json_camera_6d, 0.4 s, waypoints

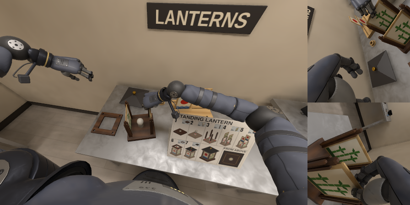R -23 25 596, -8 25 97, -98 16 -12, 0, tips 15 40 125, 23 55 125, 6 54 125, -10 41 58, -21 39 54. L -367 -125 536, -3 25 97, -100 7 -5, 50, tips 15 -14 124, 23 -80 125, 6 -79 125, -10 -40 66, -21 -39 60. Base. Head 12 50. Camera 705, 0 -64 -77
{"right": {"position": [-0.023, 0.025, 0.596], "rotation": [0.182, 0.956, -0.229, -0.980, 0.159, -0.117], "gripper": 0.000, "thumb": [0.015, 0.040, 0.125], "index": [0.023, 0.055, 0.125], "middle": [0.006, 0.054, 0.125], "ring": [-0.010, 0.041, 0.058], "little": [-0.021, 0.039, 0.054]}, "left": {"position": [-0.367, -0.125, 0.536], "rotation": [0.079, 0.965, -0.250, -0.996, 0.068, -0.054], "gripper": 0.050, "thumb": [0.015, -0.014, 0.124], "index": [0.023, -0.080, 0.125], "middle": [0.006, -0.079, 0.125], "ring": [-0.010, -0.040, 0.066], "little": [-0.021, -0.039, 0.060]}, "base": [0.000, 0.000, 0.000], "head": [0.211, 0.881]}

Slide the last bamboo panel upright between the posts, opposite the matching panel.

{"right": {"position": [-0.023, 0.044, 0.618], "rotation": [0.182, 0.957, -0.228, -0.980, 0.159, -0.117], "gripper": 0.000, "thumb": [0.017, 0.055, 0.119], "index": [0.022, 0.049, 0.123], "middle": [0.006, 0.047, 0.122], "ring": [-0.010, 0.041, 0.058], "little": [-0.021, 0.039, 0.053]}, "left": {"position": [-0.367, -0.125, 0.536], "rotation": [0.079, 0.965, -0.250, -0.996, 0.068, -0.054], "gripper": 0.050, "thumb": [0.015, -0.015, 0.124], "index": [0.024, -0.080, 0.125], "middle": [0.006, -0.079, 0.125], "ring": [-0.010, -0.040, 0.065], "little": [-0.021, -0.039, 0.060]}, "base": [0.000, 0.000, 0.000], "head": [0.209, 0.881]}
